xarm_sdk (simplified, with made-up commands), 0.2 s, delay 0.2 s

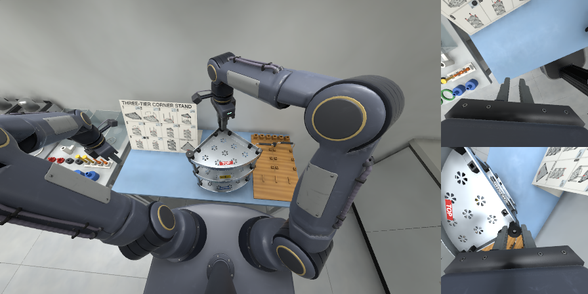R 447 34 341, 0 1 -100, 88 47 0, 28. L 309 476 231, 0 0 -100, -50 -86 0, 20. Base. Camera 42 7 785, 55 4 -83, 8 -100 0
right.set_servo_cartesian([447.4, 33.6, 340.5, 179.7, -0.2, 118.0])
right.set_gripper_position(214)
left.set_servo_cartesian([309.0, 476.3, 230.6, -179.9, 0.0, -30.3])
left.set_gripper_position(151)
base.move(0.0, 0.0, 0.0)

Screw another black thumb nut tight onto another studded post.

right.set_servo_cartesian([447.0, 33.2, 336.7, 180.1, 0.0, 65.5])
right.set_gripper_position(0)
left.set_servo_cartesian([309.3, 476.2, 231.0, -179.9, -0.1, -30.4])
base.move(0.0, -0.1, 0.0)
